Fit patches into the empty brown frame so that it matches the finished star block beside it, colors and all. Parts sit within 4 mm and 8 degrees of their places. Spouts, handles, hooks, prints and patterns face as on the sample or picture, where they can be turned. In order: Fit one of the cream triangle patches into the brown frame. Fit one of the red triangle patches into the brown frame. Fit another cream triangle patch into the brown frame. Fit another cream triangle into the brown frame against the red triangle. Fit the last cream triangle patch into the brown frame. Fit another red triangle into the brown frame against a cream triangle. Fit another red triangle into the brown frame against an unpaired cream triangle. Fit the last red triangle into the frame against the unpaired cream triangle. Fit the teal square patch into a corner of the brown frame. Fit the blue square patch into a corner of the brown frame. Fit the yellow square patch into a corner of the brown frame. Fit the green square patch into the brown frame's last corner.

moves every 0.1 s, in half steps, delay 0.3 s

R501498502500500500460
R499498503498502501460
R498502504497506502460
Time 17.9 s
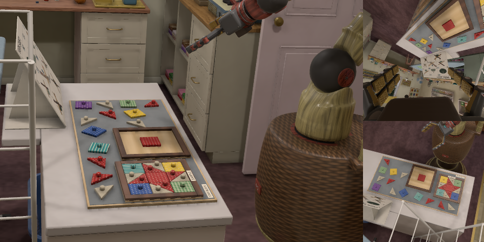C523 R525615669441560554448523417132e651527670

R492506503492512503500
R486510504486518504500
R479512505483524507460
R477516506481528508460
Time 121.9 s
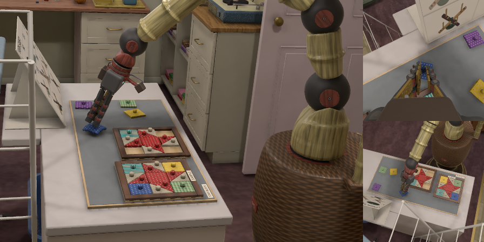C523 R451683677461592508520500598013e561556663

R565486442499462498500
R562492441499462498500
R563494443497460499500
R563498443497462499500
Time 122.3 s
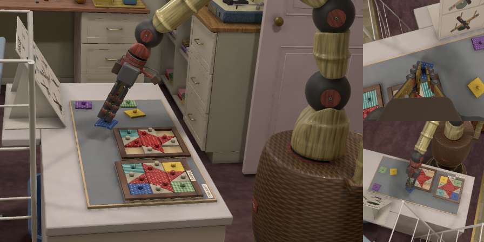C523 R462676668459591500497499600013e573549661

R561498447499464498500
R551504454500468500500
R541504465500474500500
R529506475499482498500
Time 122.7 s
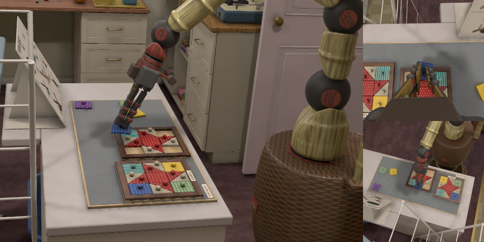C523 R474675656461591489471499596013e583546659

R519506485499490498500
R510510493
R504512499
R501510502
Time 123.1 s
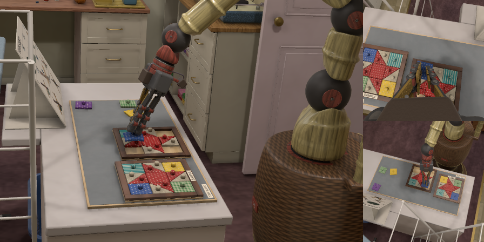C523 R483676648463591482454499589013e588546658

R501508502
hold
R504500502
hold
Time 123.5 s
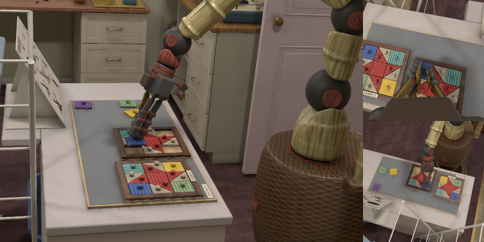C523 R483679647464592482453499588013e587546658

hold
R501498502
hold
hold
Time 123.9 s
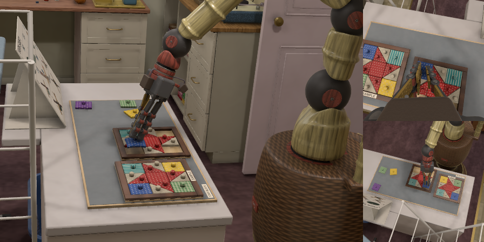C523 R484679647464592481453499588013e586547658

hold
R503508501
R503518501
R501526502
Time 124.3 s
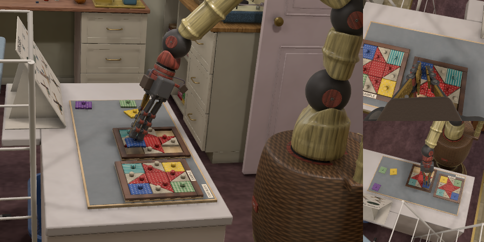C523 R483680647464592481453499588013e586547658

R501522502
R503520501
R503514501500500500509
R501508502
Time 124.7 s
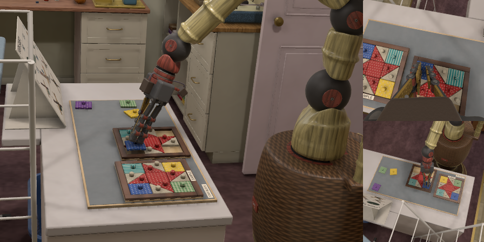C523 R483683647464592481453499588013e584548658

R501504502
hold
hold
hold
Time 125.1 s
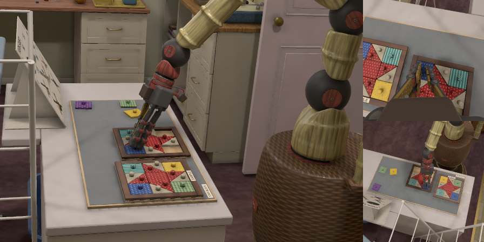C523 R483687647464592481453499588013e582550658

hold
R502482503
R501468509500502500504
R500462532500510500500
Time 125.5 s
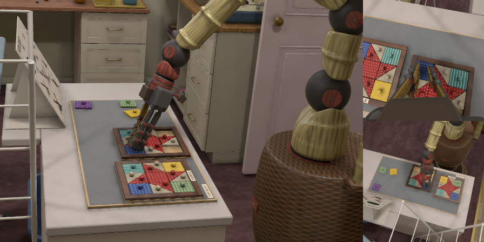C523 R483687647464592481453499588022e582550658

R497468557500520500500
R496476580500530500500
R494480591500536500500
R495486597502538499500
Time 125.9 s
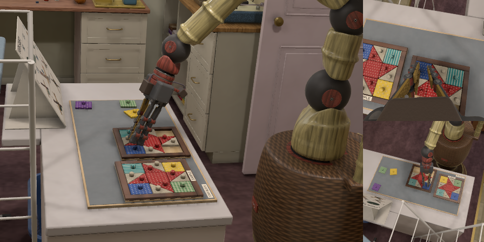C523 R483683649464592482455499589023e585548658

R494488598502538499500
R494492598502538499500
R494492598502538499500
R495494597502538499500
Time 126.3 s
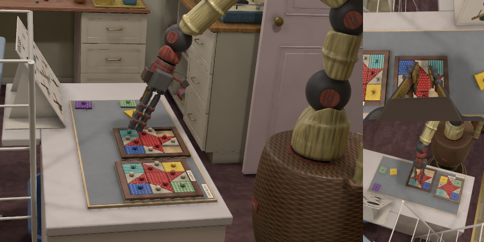C523 R482679664461592489473500596026e586546662

R495494597502538499500
R495498597502538499500
R494498598502538499500
R494502595502538499500
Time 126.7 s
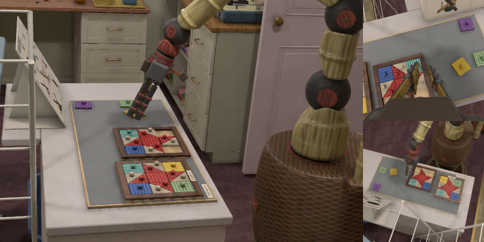C523 R481678686461592501502500600026e584545666

R494500591502536499500
R498502576500530500500
R498502562501524502500
R500504539503516501500
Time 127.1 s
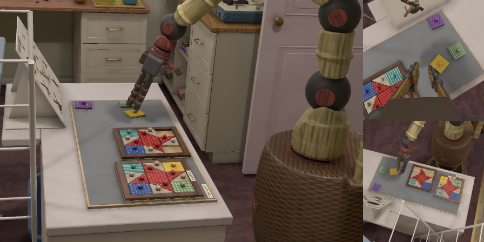C523 R479678706463592510528500596026e580547671

R498504523503510501500
R501508509
R502510503
R503510498
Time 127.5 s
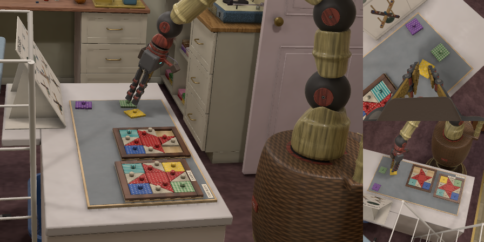C523 R478679719466592516544501590026e576549676

R503506498
R503504498
hold
hold
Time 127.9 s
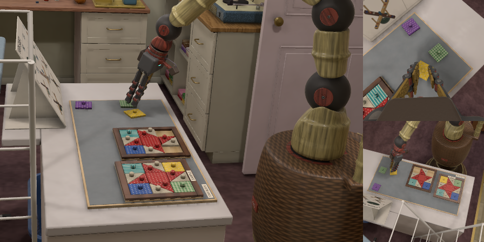C523 R478682720466592517546500589026e575550676

R502498499
hold
hold
hold
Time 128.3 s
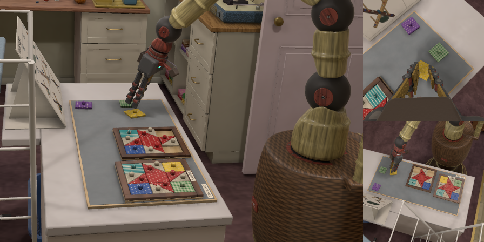C523 R478683720466592518546500589026e574550677

hold
hold
R502494496
hold
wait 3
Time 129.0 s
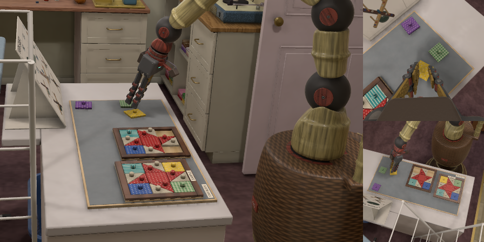C523 R478683720466592518546500589026e574550677

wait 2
R502504496
R501514497
R501522497
R502520499500500500484
R503512498
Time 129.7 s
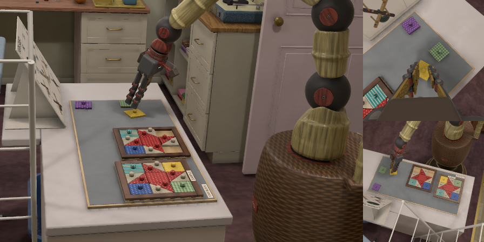C523 R478684720466592518546500589026e574550677

R503506498
hold
hold
hold
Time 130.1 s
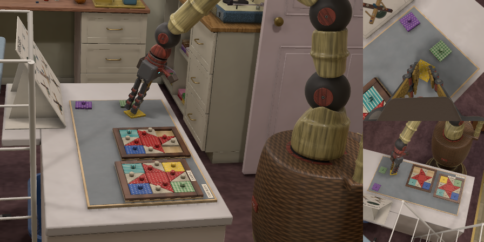C523 R478688720466592517546500589025e572552678

R502482499
R504464495
R514446481500506500500
R530444458500510500500
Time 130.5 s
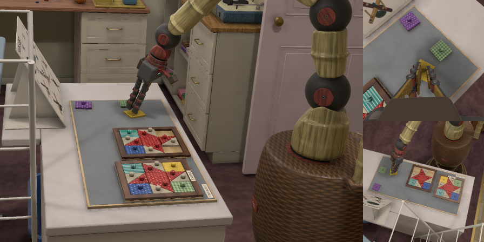C523 R478688720466592517546500589013e572552678

R545452434500516500500
R556464419499520498500
R561476411499522498500
R561486408499522498500
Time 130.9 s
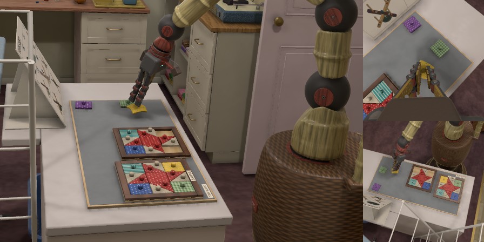C523 R482679715466592519550500587013e578548674

R563494407499522498500
R559498412499520498500
R552502427499518498500
R542506440497516499500
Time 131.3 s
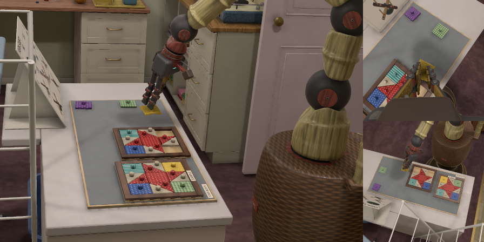C523 R493675696470592524562500578013e590543664

R528506459497510499500
R518508476499506498500
R508510490
R503514498
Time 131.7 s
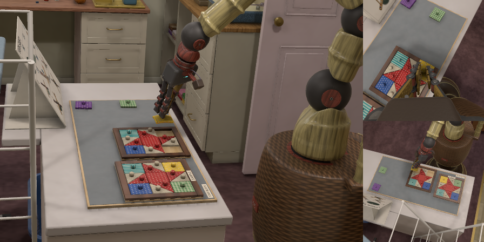C523 R503676682473592527571500570013e599543658

R503512501
R504508502
hold
R501500502
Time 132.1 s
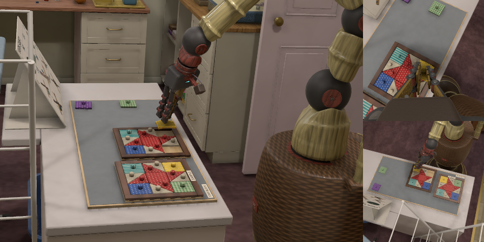C523 R504678680474593527573500569013e599544657

hold
R501500502
hold
hold
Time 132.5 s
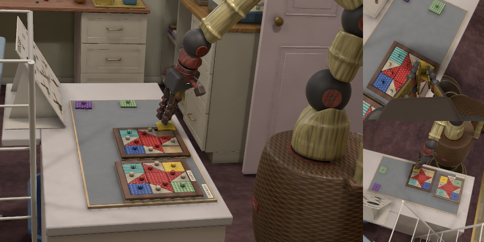C523 R504679680474593527572500569013e598544657

hold
hold
hold
R501498502
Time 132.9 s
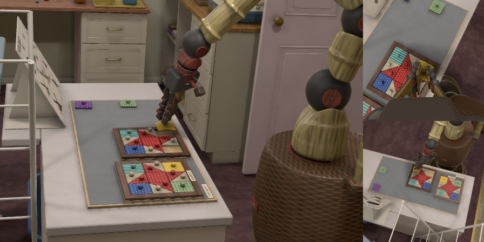C523 R504680680474593527572500569013e598544657

R502498503
hold
hold
hold
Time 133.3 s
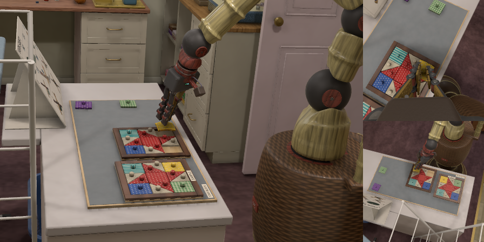C523 R504680680474593527572500569013e598544657

hold
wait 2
R501508502
R503518501
R503524501
